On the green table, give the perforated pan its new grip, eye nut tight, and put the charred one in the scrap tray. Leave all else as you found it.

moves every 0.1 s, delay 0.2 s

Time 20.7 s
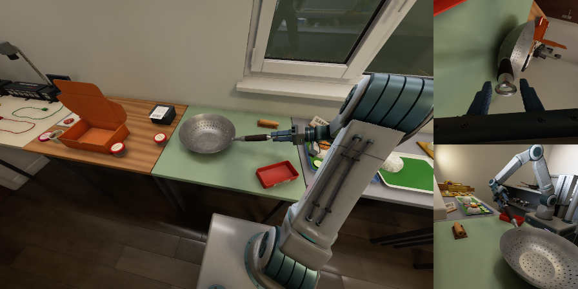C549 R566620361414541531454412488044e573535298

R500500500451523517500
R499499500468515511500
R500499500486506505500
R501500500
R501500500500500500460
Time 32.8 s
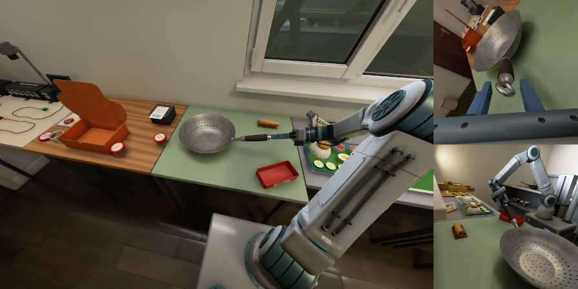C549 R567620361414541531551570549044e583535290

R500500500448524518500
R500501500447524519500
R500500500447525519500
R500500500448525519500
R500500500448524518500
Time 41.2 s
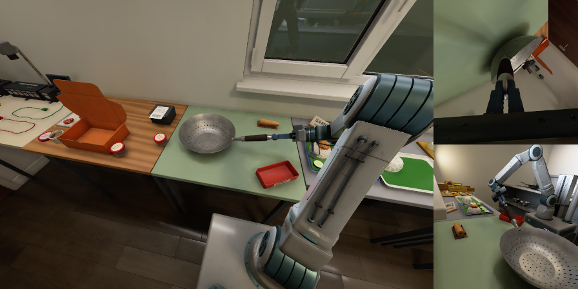C549 R567620361414541530451448430006e574535297

R501500500553475482500
R500500500553475482500
R501500500553476482500
R501500500553476482500
R501499500553476482500
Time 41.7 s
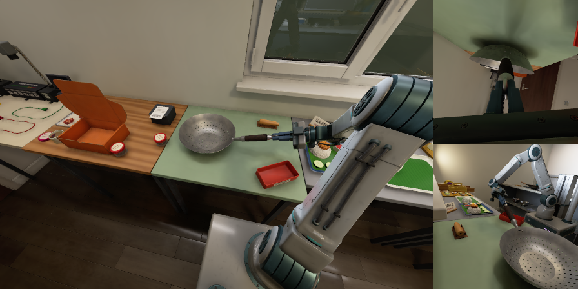C549 R567620361414541531486539409006e578535294

R501499500552475481500
R502499499552476481500
R502500499553476482500
R502499499553476482500
R503499500553476482500
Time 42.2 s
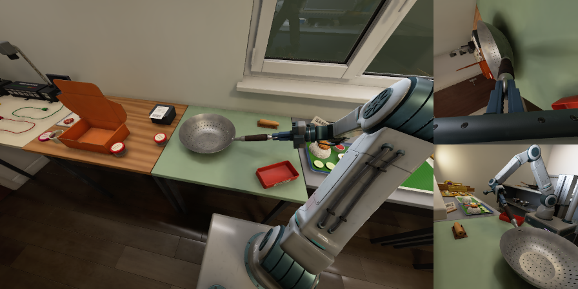C549 R567620361414541531536591478006e581535292

R503498499553476481500e504500496
R503498499553476482500
R502498499552476482500
R502498499552476482500
R502498499553476482500
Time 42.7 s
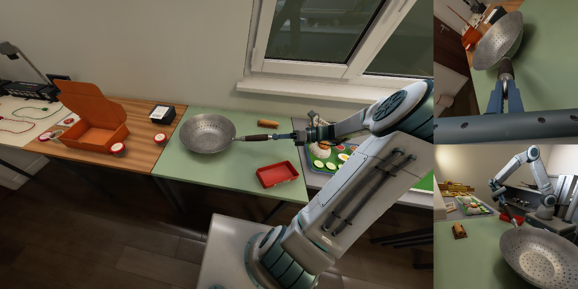C549 R568620361414541531550553569006e584535289

R502498499553475482500
R503498499550477483500
R502498500533485489500
R501499499514494495500
R501499500
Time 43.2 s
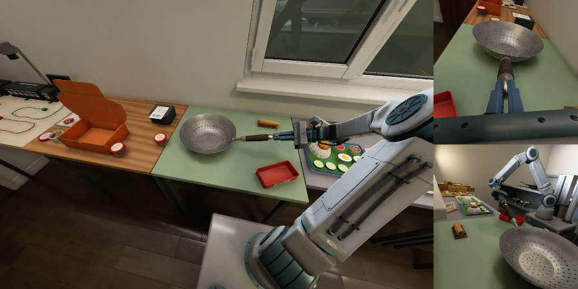C549 R568619361414541530516465592006e588535286

hold
hold
R501499500500500501538
hold
hold
hold
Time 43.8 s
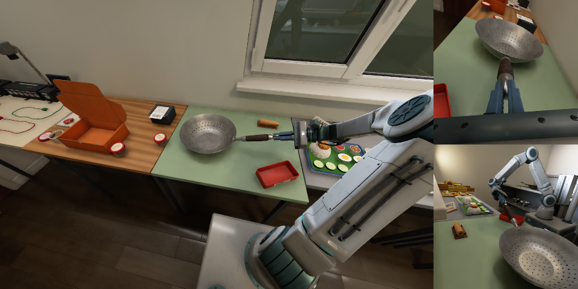C549 R568619361414541531513460591016e588536286

R499500499489505503500
R500500499470514510500
R499500500455521516500
R500500500449524518500
R500500500448524518500
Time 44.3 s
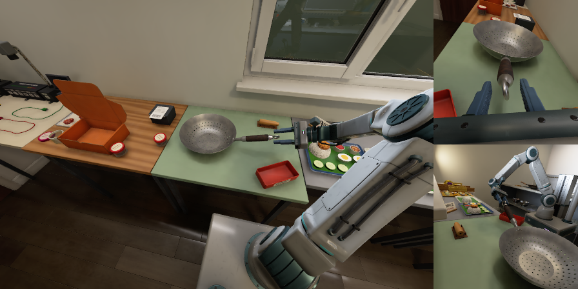C549 R568619361414541531523477595044e587535286

R500500500447525518500
R500500500447525519500
R499500500447525519500
R500500500448524519500
R500500501448524518500
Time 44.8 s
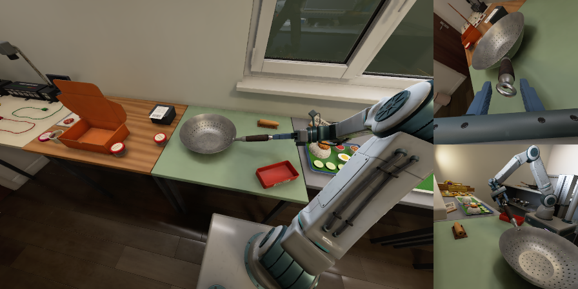C549 R568619361414541531551564557044e584535289

R500500500448524518500
R499500500447524518500
R499500500447525519500
R500500500448525519500
R500500500448525518500
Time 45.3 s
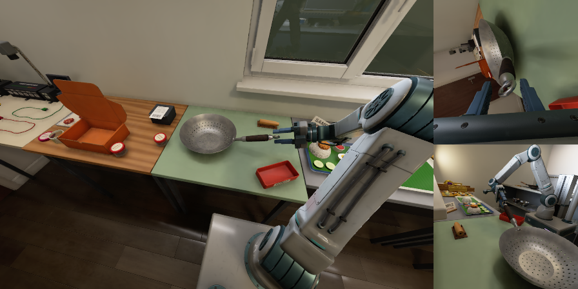C549 R568619361414541530529588463044e581534292

R500500500448524518500
R500500500448524518500
R500500500448525519500
R500500500447525519500
R499500500447524519500
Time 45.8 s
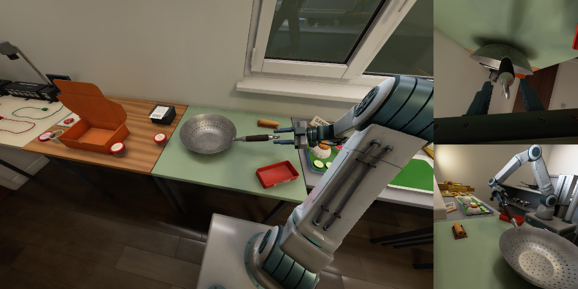C549 R568619361414541531478525406044e578534294

R500500500447524518500
R500500500448525518500e491501507
R500500500448525518500
R500501500448525518500
R500500500447524518500
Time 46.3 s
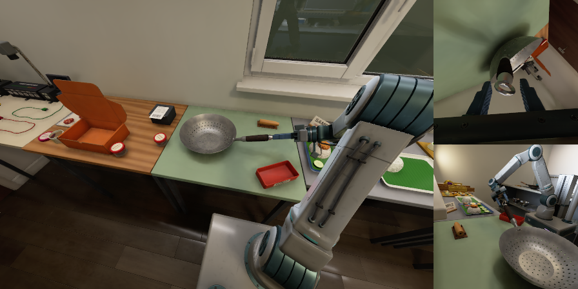C549 R568619361414541531449436442044e574535297

R500500500448524519500
R500500500448525519500
R500500500448525518500
R500499500458519514500
R499500500477510508500
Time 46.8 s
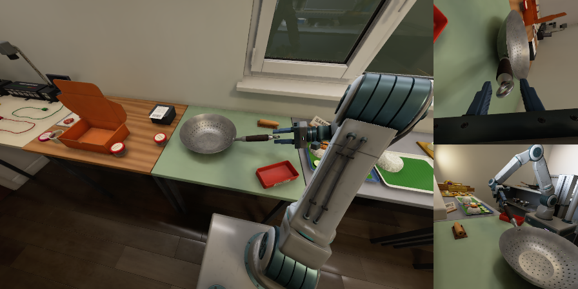C549 R568619361414540531471411536044e571535299

hold
hold
R500499500501500500460
R500500500500500500460
R500500500500500500460
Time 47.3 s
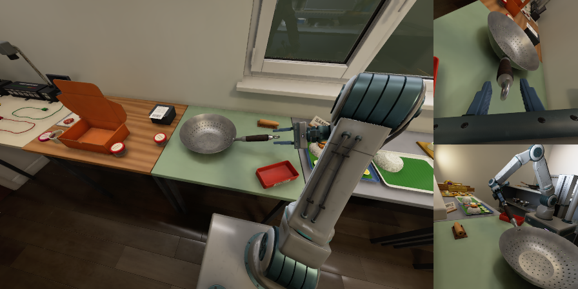C549 R568619361414541531492430571044e570535300

hold
hold
hold
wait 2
R500500500520491493500
R500500500540482486500
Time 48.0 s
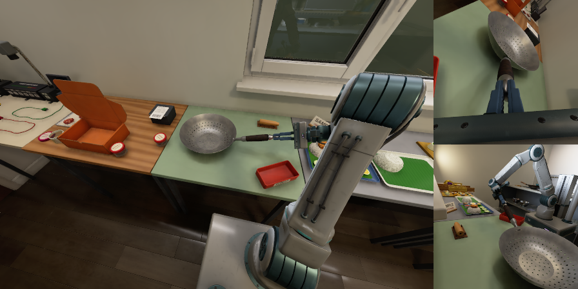C549 R568619361414541530492430571006e570535300

R501501500552476482500
R501501500553476482500
R501501500553476482500
R501501500553476482500
R501501500553476482500
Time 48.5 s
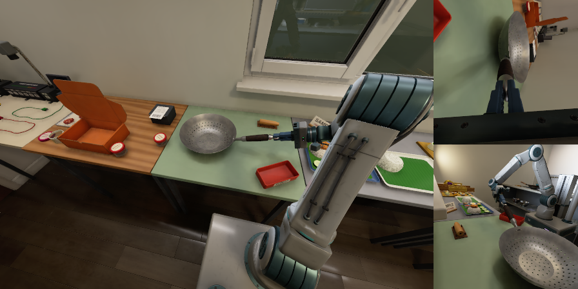C549 R568620361414541530461409512006e572535299

R501501501553476482500
R501500501553476482500
R501500501553476482500
R501500501553476482500
R501500501553476482500
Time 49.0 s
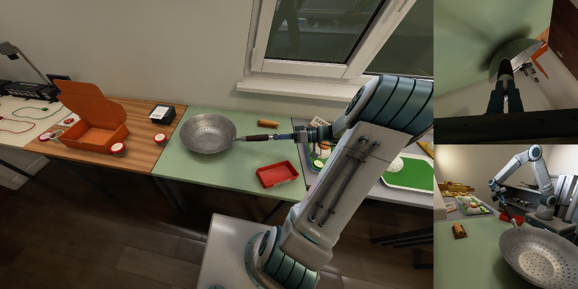C549 R568620361414541530452456424006e576535297

R501500501553476482500
R501499501553476482500
R501499501552476482500
R501498501552476482500
R501498501553476482500
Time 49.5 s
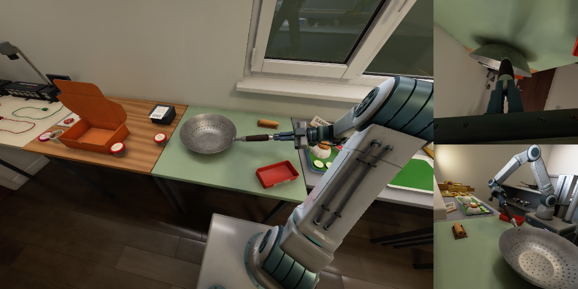C549 R569620361414541530491547412006e579535294

R502498500553476482500e504500496
R502498500553476482500
R502497500553476482500
R502497500553476482500
R502497499553476482500
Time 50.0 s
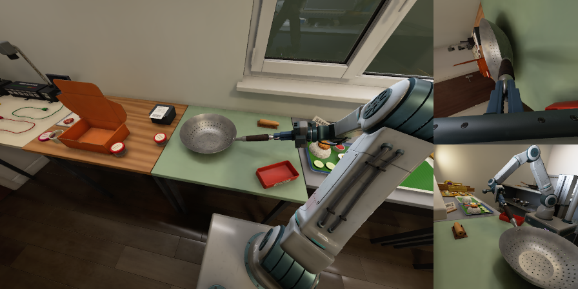C549 R569619361414541530542591498006e583535291

R502497499553476482500
R502497498553476482500
R501498498553476482500
R501498498553476482500
R502498498553476482500
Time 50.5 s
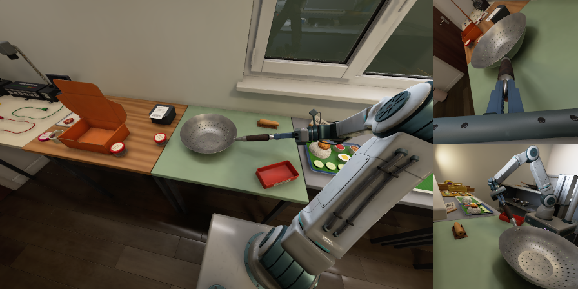C549 R569619361414541530548545576006e585535289

R502498499550477483500
R500499499533484489500
hold
hold
hold
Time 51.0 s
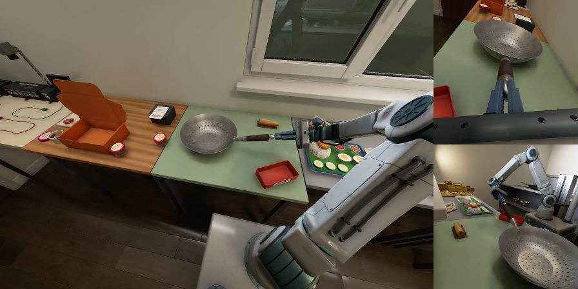C549 R570618361414541531514462591006e589536285

R506498498499501500500
R513497497495504499500
R518505498483513495500
R517515501470521492500
R516522503462527489500
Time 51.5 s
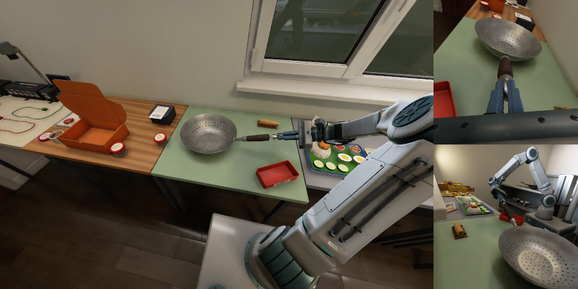C549 R573618360416543532516464592006e589535284

R516524503460530489500
R517524503461533488500
R517524502464535488500
R518523502467537487500
R518522502470539486500
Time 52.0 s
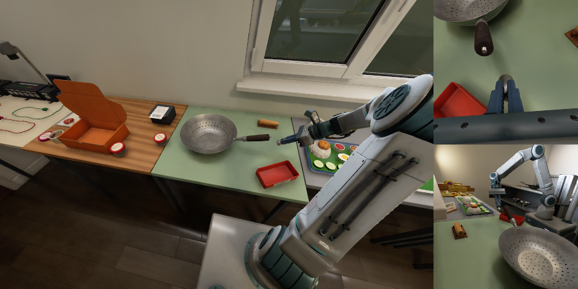C549 R581629361443577529560515579006e578530286

R519522502474542484500
R519521502477543483500
R518521500478544482500
R517521500480541483500e468511532
R512523500486531487500e475514530
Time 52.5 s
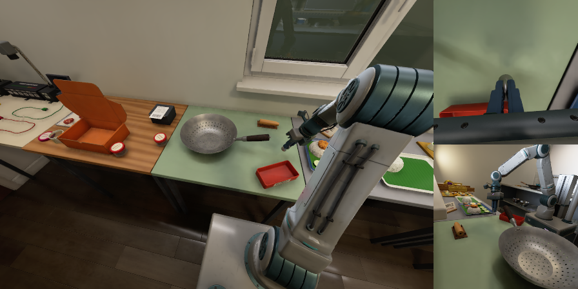C549 R591639362481597515598517512006e566530293

R507524499492518492500e486514525
R504522498496508496500e497510516
R501516499e501507510
R499510499
R499506500
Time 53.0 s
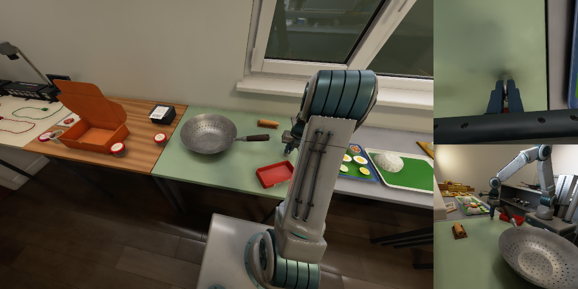C549 R595650362501600500596499472006e556536305

hold
hold
R500502500
R500500500500500500518
hold
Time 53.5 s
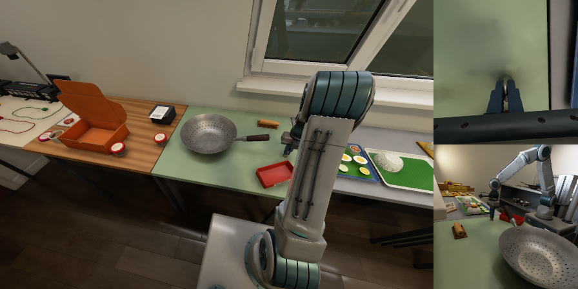C549 R595652362500600500596500472006e557536306

hold
hold
R500499500500500500509
R500494500
R499488500500500500522
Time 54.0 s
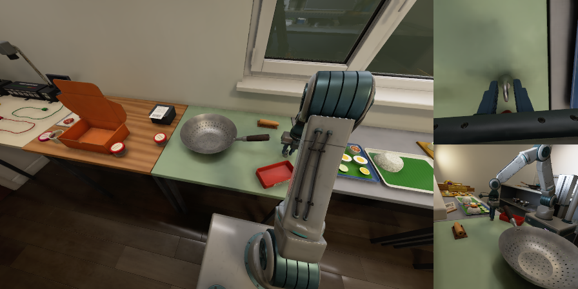C549 R595652362501600500596500472033e557536306

R498478500501502500500
R496470500501505499508
R489464501503513497500
R479463502504521495500
R471462503506529493500
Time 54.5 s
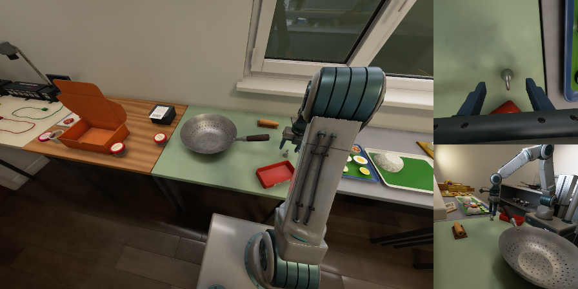C549 R594642362502600501595499468063e555533302

R467462503507535491500
R465463503508537491500
R463466503508538491500
R463473504509538492500
R460481504511537492500
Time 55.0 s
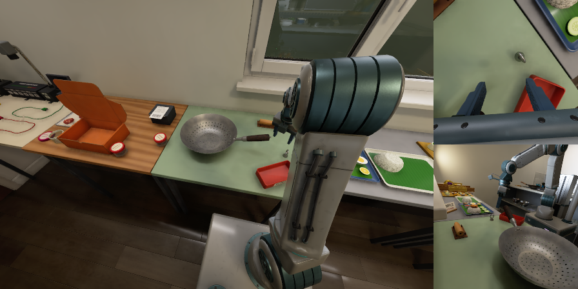C549 R579623363518598508564495423063e541525288

R457491504513537492500
R454499503515536493500
R455506503515534493500e462507499
R458509503514531494500
R468508503511523495500
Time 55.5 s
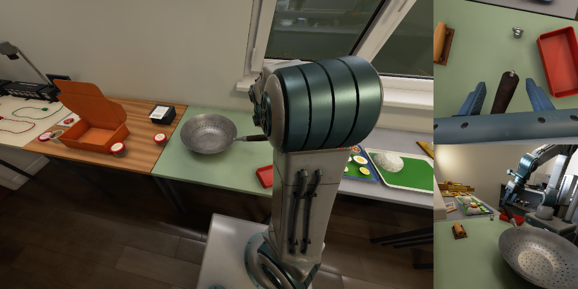C549 R558617365536592512507510401063e528524280

R480505502507515497500
R492502500504508499500
hold
R499500500
hold
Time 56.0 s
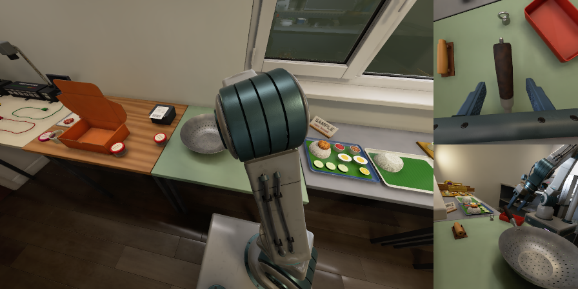C549 R546620366546588512478524405063e514528281

hold
R503505501
R506510502500500500495
R509516504
R511519504500500500490
R511519503
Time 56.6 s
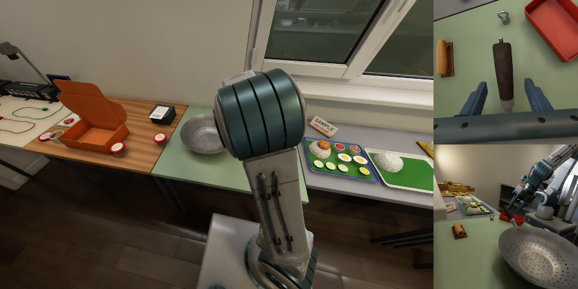C549 R547622367546588512478524405058e514528282

R509516502500500500497
R506511502
R504507501
R502503500
hold
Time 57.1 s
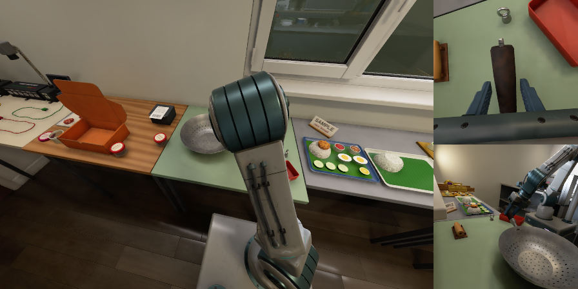C549 R552630368546588512478524405045e512531288

hold
R500500500500500500460
R500500500500500500460
R500500500500500500468
hold
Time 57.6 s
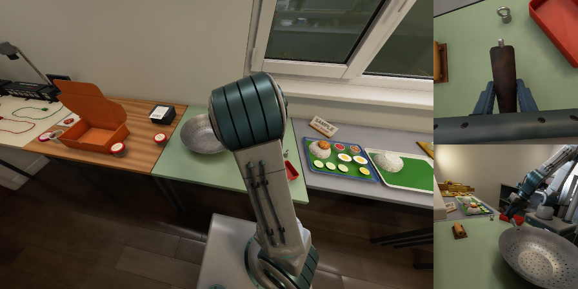C549 R552631368546588512478524405031e512531288

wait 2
R503499499
R506497498
R514493495
R521490493
R529486490
R535483489
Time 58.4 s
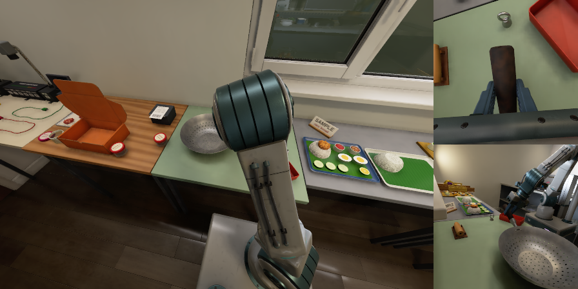C549 R556629367546588512478524405031e513531287

R538482487
R539481487
R538482487
R537483486499500500500
R528490483498497502500
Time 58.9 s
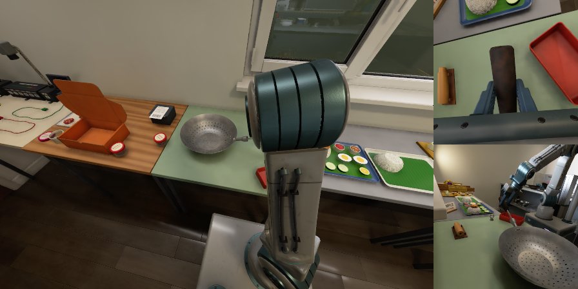C549 R573621361546588512478524405031e523525282

R517499478496493505500
R500513471492487509500
R485524464489482513500
R476531461489479515500
R473532460490478516500
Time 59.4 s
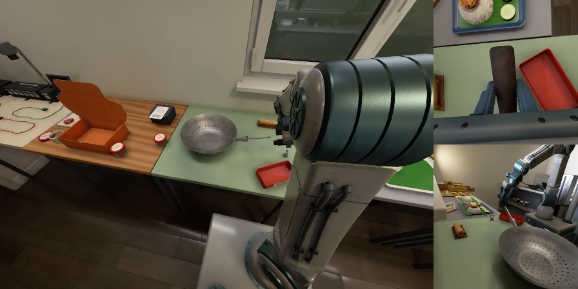C549 R581621350536593510488515402031e535521274

R474532461491479516500
R476529464492480515500
R482522472494485512500
R488513482496490508500
R494506492498495504500
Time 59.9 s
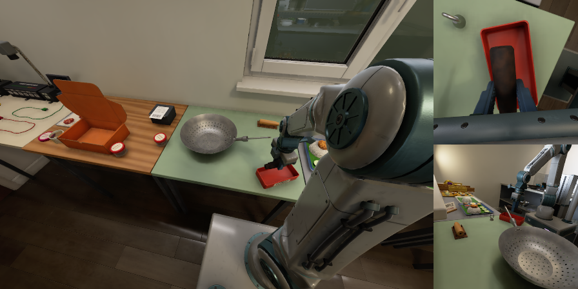C549 R569636331509600503522501403031e542519268

R498502497
hold
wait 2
R503502501
R507504502
R513508505
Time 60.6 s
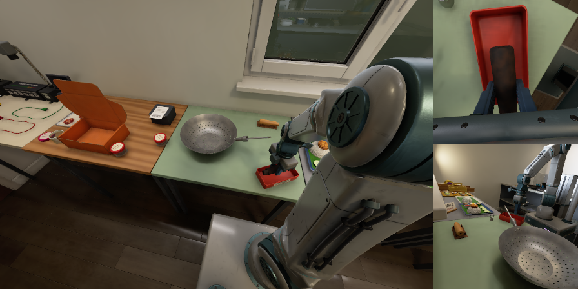C549 R567639328503600501528500404031e543519268

R516512506
R515517506
R511521504
R506523502
R502523500
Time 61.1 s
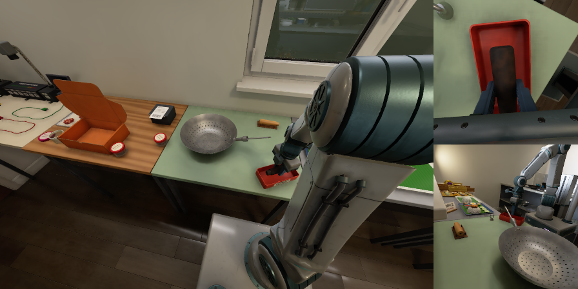C549 R572643330503600501528500404031e541521276

R500519500
R500514500
R500509500
R500505500500499500510
hold
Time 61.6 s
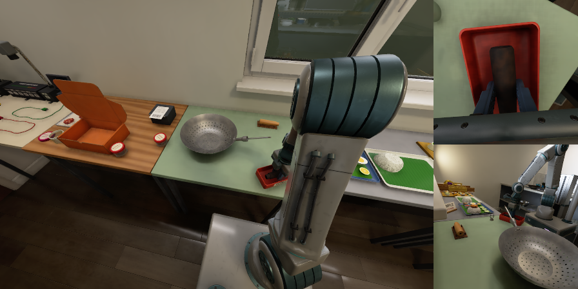C549 R574654330503600501528500404031e540525287

hold
hold
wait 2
R500494500
R500487500
R500475501501499500500
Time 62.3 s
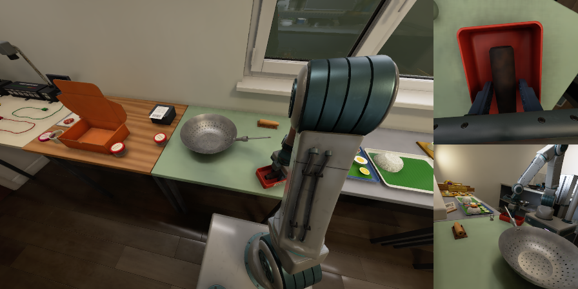C549 R574655330503600501529500404041e540525288

R502468505501496500504
R506468516502486501500
R511475529502475501510
R516483542503463501500e505506518
R518488550504456501505
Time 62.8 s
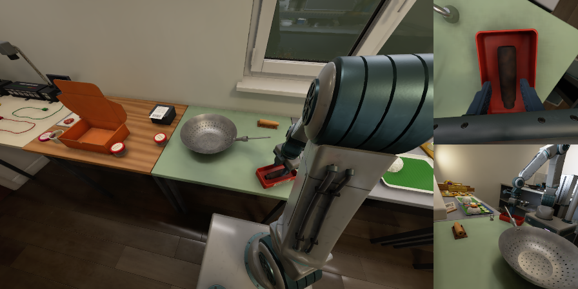C549 R575643333503600503537501407045e542522279

R519492554505453502500
R519493555506452502504
R518494555507451501500
R515496555507451499500
R513499556508452498500
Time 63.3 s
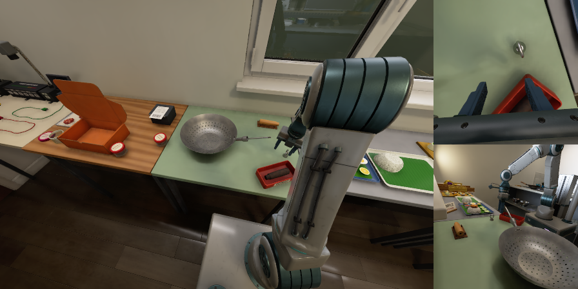C549 R584637357496600509589508455060e547527292

R510501556509452498503
R508502557510453498500
R506504557511453498500
R505507558512453497500e525534532
R504508557512453497500
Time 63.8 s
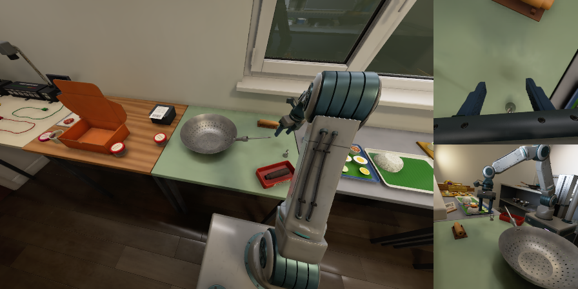C549 R590636385488598515593506536063e560538307

R502508556512454497500
R502508551512458497500
R502506539510468498500
R500504526506479498500
R500502512503490499500
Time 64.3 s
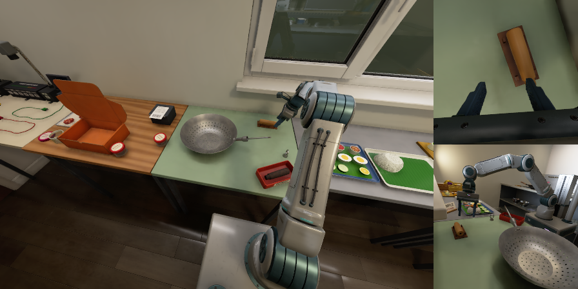C549 R592640412478595520539490591063e573558323

R500501504
R500500500
hold
hold
R499505503499500500500
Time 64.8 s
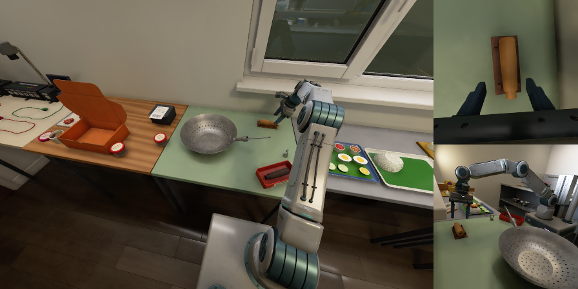C549 R593641419475595521521484597063e576566327

R499510506498500501493
R498518509
R497521509498500501491
R495521507
R494520505
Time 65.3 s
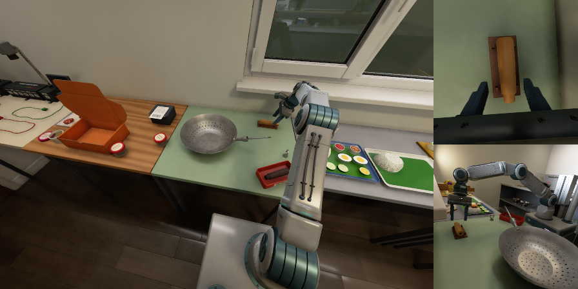C549 R592644421474595519521486597056e576571330

R496514503
R497509501
hold
hold
hold
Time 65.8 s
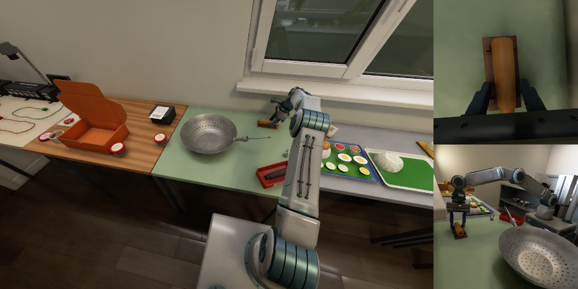C549 R590653424474595518521488597047e576577333

R501500500500501500460
R501500500500501500460
R500500500500500500460
R500500500500500500490
R500500500500500500490
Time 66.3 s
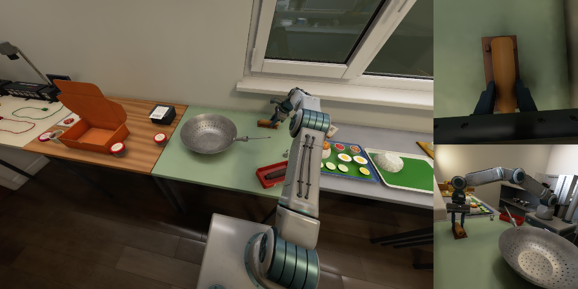C549 R590653424474595518522488597030e576577333

R500500500500500500490
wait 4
R500495500
R500489499500501500500
R500482495500508499500
R499480488499518498500
R498479479498532497500
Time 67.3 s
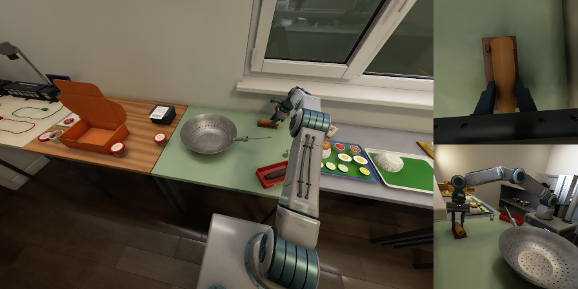C549 R590651424474595518522488597030e576576332

R497480470498544496500e463443474
R498481465497550496500e454447473
R498481463497552496500
R499482463498552496500
R498483462499552496500
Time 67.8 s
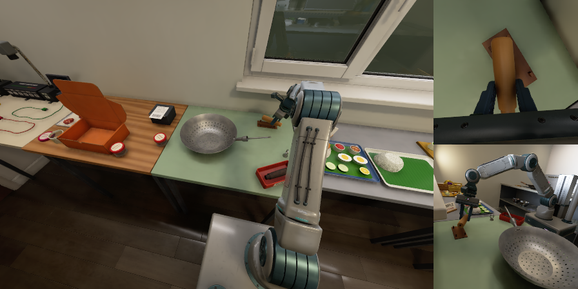C549 R589642413492596526571487570030e562552322

R497482462502551497500
R498482463504551497500
R498481463507550497500
R498481463510550496500e451490477
R497481463514549495500e447494476
